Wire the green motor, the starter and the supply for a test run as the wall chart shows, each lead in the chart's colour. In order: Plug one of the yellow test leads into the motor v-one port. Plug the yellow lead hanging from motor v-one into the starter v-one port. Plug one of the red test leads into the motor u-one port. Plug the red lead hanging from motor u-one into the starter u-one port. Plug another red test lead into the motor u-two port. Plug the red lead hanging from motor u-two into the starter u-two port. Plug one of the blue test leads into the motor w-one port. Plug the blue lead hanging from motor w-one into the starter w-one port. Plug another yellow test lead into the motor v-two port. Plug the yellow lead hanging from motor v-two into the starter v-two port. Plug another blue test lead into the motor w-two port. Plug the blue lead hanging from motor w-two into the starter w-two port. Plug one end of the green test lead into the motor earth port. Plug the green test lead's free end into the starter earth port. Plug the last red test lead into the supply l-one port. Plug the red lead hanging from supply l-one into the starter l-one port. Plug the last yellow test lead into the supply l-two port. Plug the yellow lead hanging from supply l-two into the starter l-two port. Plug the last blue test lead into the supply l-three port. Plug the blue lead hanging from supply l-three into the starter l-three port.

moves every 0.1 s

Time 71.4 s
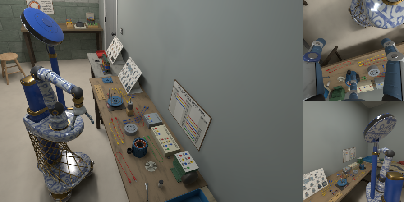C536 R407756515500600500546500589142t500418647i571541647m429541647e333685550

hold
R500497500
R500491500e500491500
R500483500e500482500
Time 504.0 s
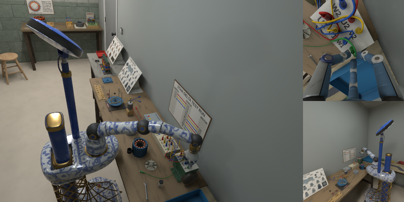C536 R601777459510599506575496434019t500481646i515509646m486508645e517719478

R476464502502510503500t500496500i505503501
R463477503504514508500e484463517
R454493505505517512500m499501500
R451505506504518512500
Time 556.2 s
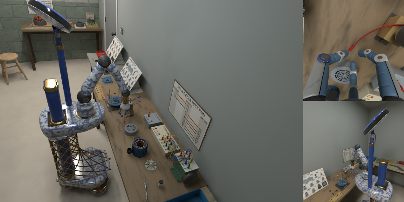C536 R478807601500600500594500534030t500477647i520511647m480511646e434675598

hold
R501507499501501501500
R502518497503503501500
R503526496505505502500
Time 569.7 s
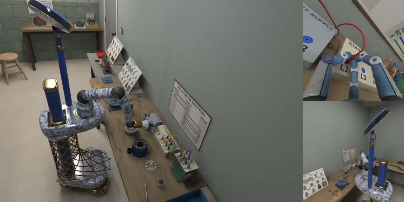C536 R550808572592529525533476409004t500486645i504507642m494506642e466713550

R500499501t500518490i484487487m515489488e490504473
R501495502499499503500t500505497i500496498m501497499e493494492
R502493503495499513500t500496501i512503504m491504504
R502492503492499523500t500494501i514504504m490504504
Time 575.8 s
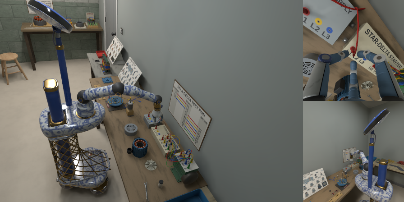C536 R549794574510599502558496419028t500477647i518511646m481511646e467708559

R488451515496485500500t500498500m497502501
R483457524494476500500t500501500
R479464533492469501500m501499500
R477470537492466501500
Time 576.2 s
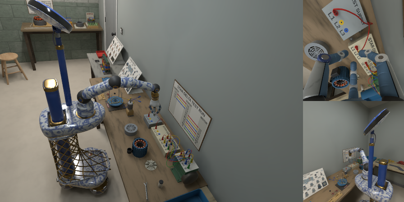C536 R542776585511599497583489445030t500477647i520512646m480512647e460696563

R476476538493466502500
R476479538493465503500e490487511
R475484540494465503500e492490509
R475489540495466503500
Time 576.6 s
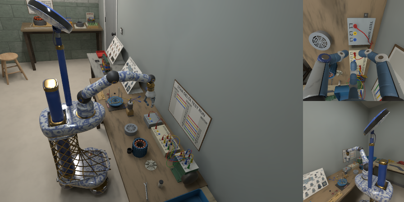C536 R532768601511599493599489494030t500477647i520512646m480511647e455690568

R474494541497466503500
R473499544499465503500
R472504544500465503500
R471505544500465502500e501500504
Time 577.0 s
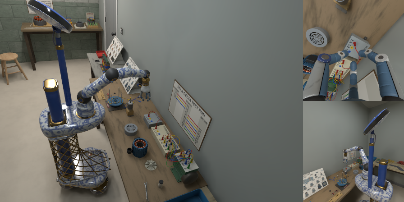C536 R521768620510599496590492543030t500477647i520512646m480511647e453687572

R471506545501465502500
R472507545501465501500
R472509545501465501500
R472511544500465501500
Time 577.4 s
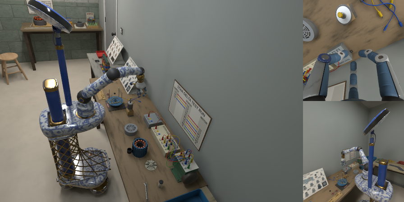C536 R510771637510599501562493578030t500477647i520512646m480511647e454688575

R473515543499465501500e512512513
R474520542499465501500e515517516
R475526540498466501500e517520520
R475531539497466501500
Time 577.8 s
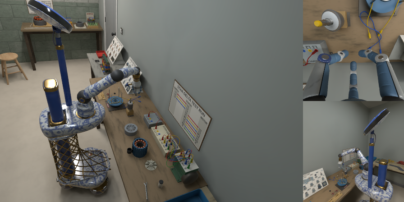C536 R498781657507600503509496599030t500477647i520512646m480511647e460694582

R476534538497465501500
R477536538497465502500
R479537534497466502500
R483538529498466502500e513534526
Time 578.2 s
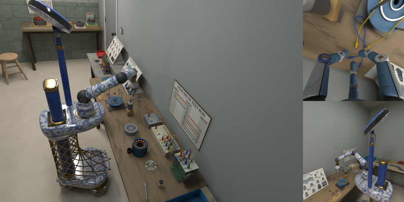C536 R490795671503600501465501594030t500477647i520512646m480511647e467706596

R488535520499469502500e512532517
R494529510500475502500
R499518503500485501500
R500508499500494500500
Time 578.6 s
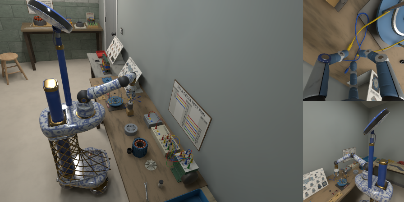C536 R487807676500600500433500575030t500477647i520512646m480511647e470717601

R500502499
hold
hold
R505510502500498501500
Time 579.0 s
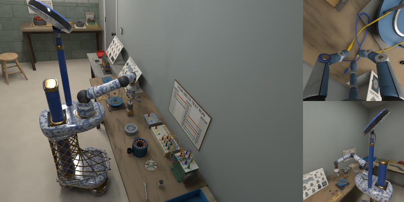C536 R486808676500600500433500574030t500477647i520512646m480511647e471717601

R509521503500495501500
R511527504500494500500
R509526504501495500500
R506525502501497500500
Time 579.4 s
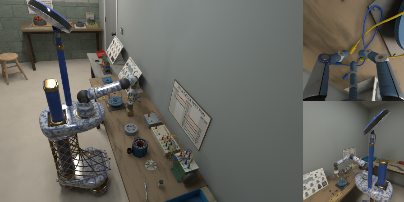C536 R491819677499600500428499569030t500477647i520512646m480511647e472724604

R502525501
R500520500
R499514500e502509501
R497507497e502504497
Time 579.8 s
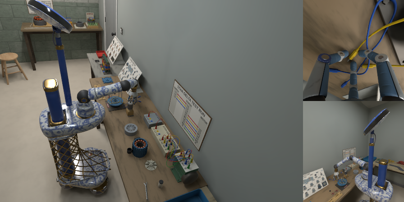C536 R491826677500600500427499569029t500477646i520512646m481511647e473729605

R495502495e502500494
R493502494e501497494
R493502494m500501500
R495506495
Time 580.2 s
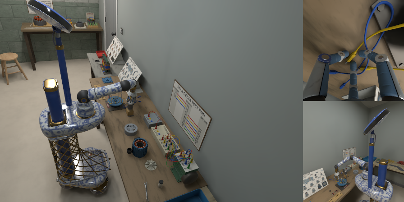C536 R488827675500600501427500569029t500478646i519511646m480511646e474728603

R498509497i500500501
R499509498
Rt500498501
hold
Ri501500502
Rt500501501i500499501m502500500
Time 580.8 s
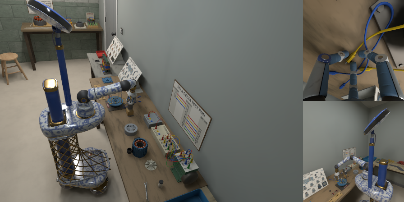C536 R488827675500600501427500569029t500478646i519511646m480511646e474728603

R500510497t500504499i495497498m506497498
R502510497t500515494i482489491m520489490
Rt500523487i471482480m529483480
R499507499t500522488i474484480m526485480
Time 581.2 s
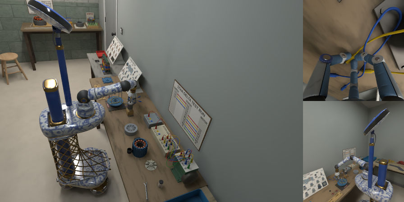C536 R489828674500600500427500569006t500485642i507507641m494506640e474728603

Rt500515493i484489489m514490490
Rt500511496i490492494m508493495
Ri491492494m507493495
Rt500510496i491492494m506493495
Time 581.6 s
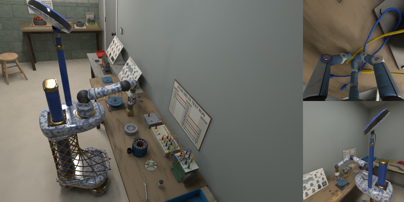C536 R489827674501600500427500569006t500485643i507507641m495506641e474728603

R498505501t500512495i489491493m509492494
R498500500t500520489i480486484m518487485
R498493500t500521488i479485482m519486484
R499486500t500522487i478485482m520486483
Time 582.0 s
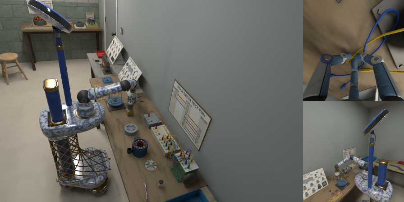C536 R489827674500600500427500569005t500486643i507507641m495506641e474727603

R500481500t500517491i484488488m514489488
R500478500t500515493i487490491m512490491
R500478500
R500485499i486489490
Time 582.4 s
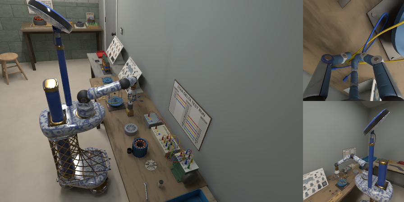C536 R489817674500600501427499569005t500486644i507507642m495506642e473722601

hold
R500499500
hold
R500498500
R500489500500503500500i487490490m511491491e500497497
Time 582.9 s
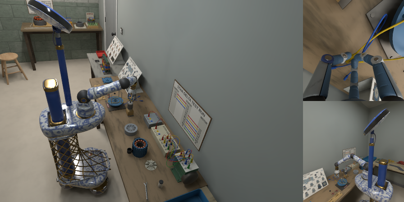C536 R489816674500600500427499569005t500486644i507507642m495506642e472721601

R500477500501507499500
R501467499502517498500t500514493i488490491m511491492
R502462499503527498500
R503462499504533498500t500515492i487489490m512490491
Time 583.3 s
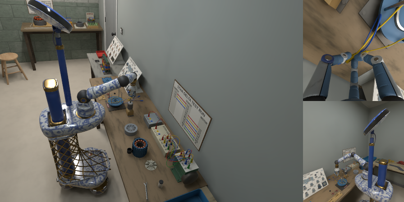C536 R489806674502600503441499580005t500486645i507507642m495506642e470713598

R503465498505534498500t500517490i484488488m514489488e488473491
R504467499506535498500t500520488i482487485m517487485e487475491
R504468499506535499500i481486484e486475492
R503468498507535499500t500522487i480485483m519486484e484475493
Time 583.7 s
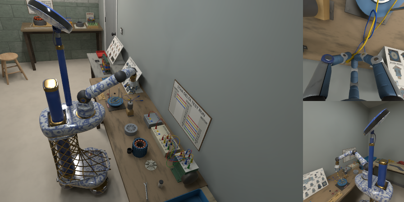C536 R491789674509599509493492599005t500486644i507507642m495506642e464701594

R502468498508534499500t500521488i480486484e482474492
R502468498509534498500e480474492
R502467498510534498500
R500468497511533498500
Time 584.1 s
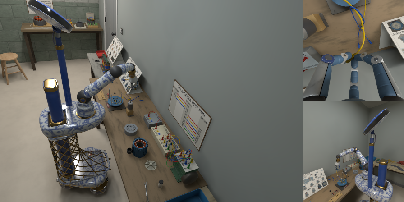C536 R492775673518597515541479589005t500486644i507507642m495506642e455690591

R499467496513533497500
R499467495514532496500
R498466495516531496500
R497467495518530496500
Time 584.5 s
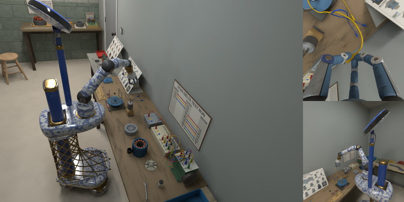C536 R492761672532592523574461555005t500486644i507507642m495506642e440677587

R497467494519529495500
R496467494520528495500
R496466494522527496500
R497466494524526497500
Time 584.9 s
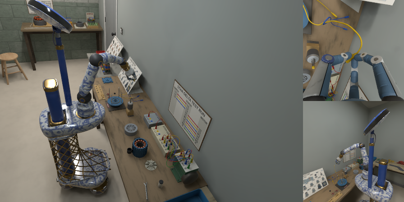C536 R491748670547582531584447514004t500486644i506507642m495506642e419667586

R498466494525525498500
R497464495526523499500
R498461496527521499500
R498458496526517500500
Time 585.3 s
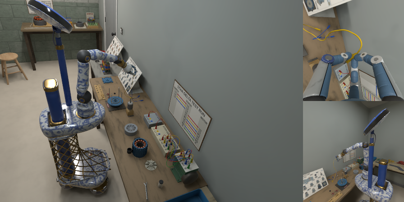C536 R491730668564565541577451459004t500486644i506507642m495506642e397664586

R499456497525512502500
R499455497520506502500
R500456497516502502500
R500456498512498502500t500519490i482487487m516487486
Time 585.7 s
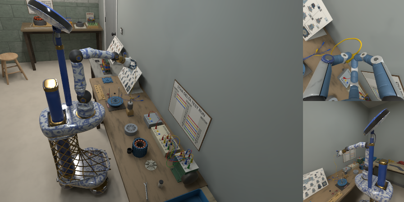C536 R490711667567553552572469438004t500486644i506507642m495506642e386664583

R501455498509497502500t500520489i481486486m517486485
R501453499507496502500t500519489i482487486m516487486
R501453500505497502500t500517491i485489489m514488489
R501453500503497501500t500514492i488490491m511490491
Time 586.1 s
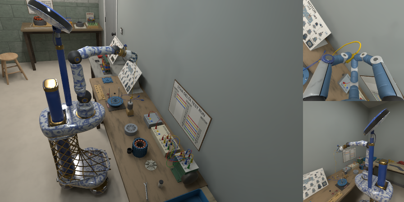C536 R490691667563549560576478439005t500486645i506507643m495506642e386664579

R500455500502497501500
R500463500m511491491
R501473500501499500500
R501485500
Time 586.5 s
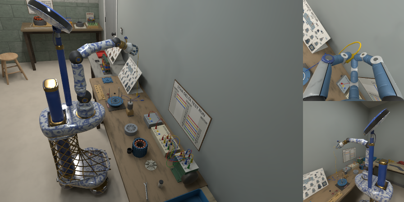C536 R490676667561549563578480441005t500486645i506507643m495506642e388664579

hold
hold
hold
hold
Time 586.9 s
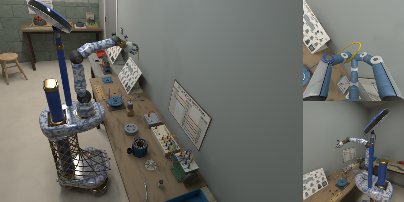C536 R490674667561548563578480441005t500486645i506507643m495506642e389664579

hold
hold
hold
hold
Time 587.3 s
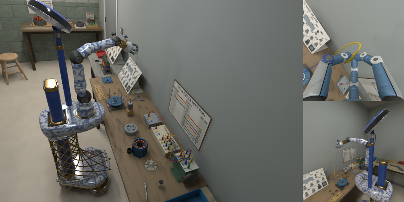C536 R490674667561548563578480441005t500486645i506507643m495506642e389664579

hold
hold
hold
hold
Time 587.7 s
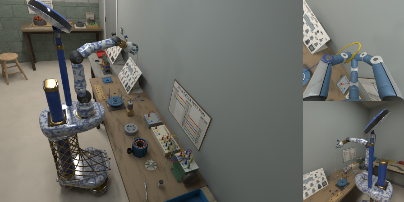C536 R490674667561548563578480441005t500486645i506507643m495506642e389664579

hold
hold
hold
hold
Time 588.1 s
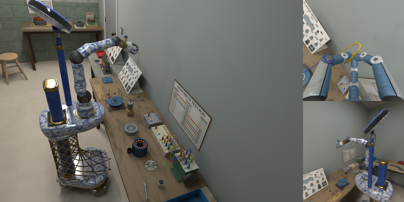C536 R490674667561548563578480441005t500486645i506507643m495506642e389664579

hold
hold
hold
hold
